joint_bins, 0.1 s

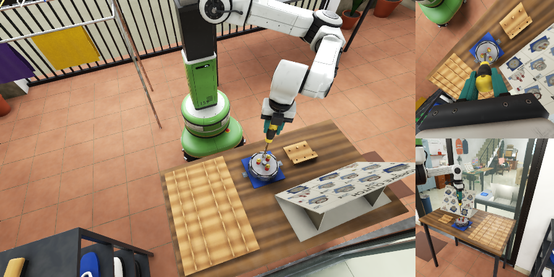R joints -68 77 88 114 -79 -98 -15, 711 72 292, 0 0 -100, 50 87 0, 31. Torso joints 590. Base. Camera 1072 -222 884, -55 10 -83, 28 96 -7

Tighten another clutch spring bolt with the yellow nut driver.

126 127 127 128 129 127 90 0 128 128 128 128
